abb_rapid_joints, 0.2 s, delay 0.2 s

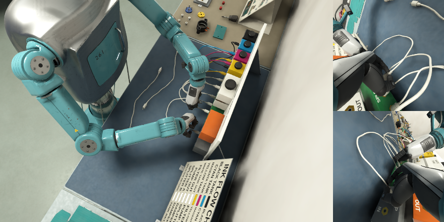R joints 41 19 -45 82 53 -54 -67, 552 -54 60, 51 0 -86, 0 100 0, 5, tips 17 33 107, 18 61 107, 7 44 70. L joints 45 14 -45 84 41 -81 -56, 516 84 65, 33 32 -89, 0 94 34, 1, tips 18 -35 106, 18 -57 107, 7 -45 62. Torso joints 392. Base. Camera 566 -490 1088, -14 41 -90, 90 43 6
T_ROB_R: MoveAbsJ [41.0,18.5,-44.8,81.5,53.4,-53.8,-66.6], vmax, fine, tool0;
T_ROB_R: g_MoveTo 4.8;
T_ROB_R: Set_thumb [17.2,32.7,106.6];
T_ROB_R: Set_index [18.0,61.5,107.3];
T_ROB_R: Set_middle [6.7,43.6,70.4];
T_ROB_L: MoveAbsJ [44.9,14.0,-45.4,84.2,40.7,-80.9,-55.9], vmax, fine, tool0;
T_ROB_L: g_MoveTo 1.4;
T_ROB_L: Set_thumb [17.6,-34.7,106.1];
T_ROB_L: Set_index [18.5,-57.0,107.1];
T_ROB_L: Set_middle [6.6,-45.2,61.9];
Set_torso [391.7];
Set_base [0.0,0.0,0.0];

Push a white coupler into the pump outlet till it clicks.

T_ROB_R: MoveAbsJ [39.5,25.6,-42.2,89.4,58.8,-59.5,-64.7], vmax, fine, tool0;
T_ROB_R: g_MoveTo 11.1;
T_ROB_R: Set_thumb [17.5,27.9,107.0];
T_ROB_R: Set_index [17.6,65.6,108.2];
T_ROB_R: Set_middle [5.7,43.6,74.4];
T_ROB_L: MoveAbsJ [48.1,6.8,-47.6,74.0,38.4,-77.5,-56.1], vmax, fine, tool0;
T_ROB_L: g_MoveTo 0.0;
T_ROB_L: Set_thumb [18.0,-41.4,103.6];
T_ROB_L: Set_index [19.7,-48.7,101.3];
T_ROB_L: Set_middle [6.6,-45.2,61.8];
Set_base [-0.1,0.0,0.0];
